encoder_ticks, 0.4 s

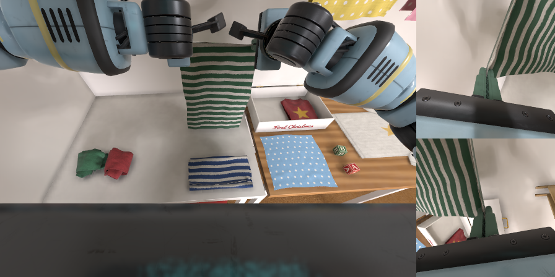R joints 95 34 -65 113 28 -85 -26, 609 -131 525, 89 6 -45, 45 2 89, 2. L joints 122 24 -95 108 38 -86 1, 601 72 540, 89 6 -44, -44 -2 -90, 2. Torso joints 470. Base. Head 0 55. Camera 143 1 737, 57 0 -82, 0 -100 0
3128,2436,1310,3337,2364,1084,1754,2,3438,2321,967,3274,2486,1074,2060,2,470,0,0,2048,2048,2673

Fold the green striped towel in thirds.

3099,2458,1311,3390,2408,1039,1769,0,3409,2320,978,3314,2533,1039,2081,0,470,0,0,2048,2048,2672
